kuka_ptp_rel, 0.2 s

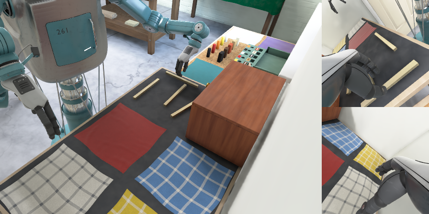R joints 38 25 2 121 27 -113 12, 491 -311 226, 0 0 -100, 100 0 0, 96, tips 15 -12 123, 21 106 124, 4 106 125. L joints 28 43 -1 77 79 -99 -84, 437 395 54, 0 0 -100, -11 99 0, 34, tips 15 -22 124, 21 -71 125, 4 -71 125. Torso joints 315. Base. Camera 1003 -429 687, -48 57 -67, 73 68 6

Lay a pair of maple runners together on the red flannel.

L: PTP_REL {A1 -0.07, A2 -0.15, A3 -0.12, A4 -0.40, A5 -0.17, A6 0.28, A7 -0.40}
L: GRIP(34.1)
